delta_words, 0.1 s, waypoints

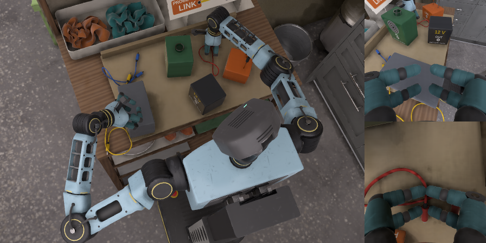R 215 1401 826, 0 100 1, 3 -1 100, 0, tips 19 -6 109, 19 8 109, -19 11 108, -19 -12 108. L -77 1210 464, 62 61 49, 62 0 -79, 12, tips 19 14 109, 19 -14 109, -19 -14 109, -19 13 109. Base. Camera 2285, 6 94 33, 100 -7 0

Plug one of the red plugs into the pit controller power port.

R up 25 tipaway 0 open 1t500503498i500495497m500495497r500505497 L left 1 down 1 tipaway 0 open 1t500500500i500500500m500500500r500500501 B500501500
